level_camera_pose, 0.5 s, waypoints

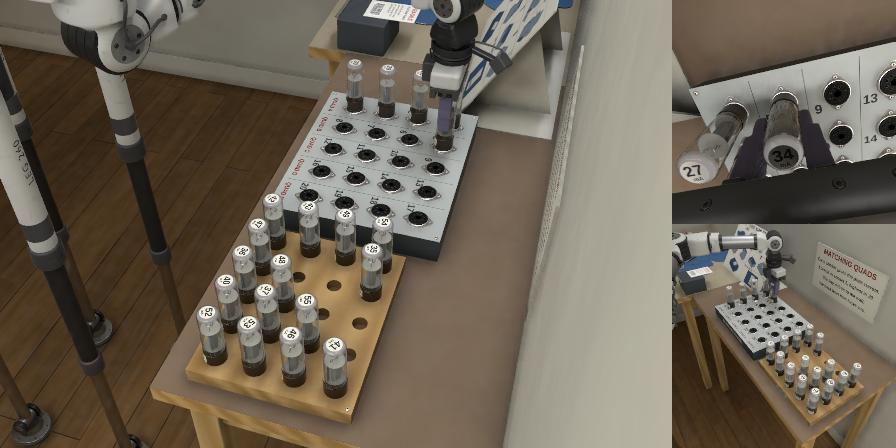R 183 758 1052, 2 100 0, -30 1 -95, 29. Base. Camera 861, -1 69 72, 100 1 0
R546689513502600500470501405029 B500500500

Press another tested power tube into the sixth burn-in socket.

R546687513502600500470501405042
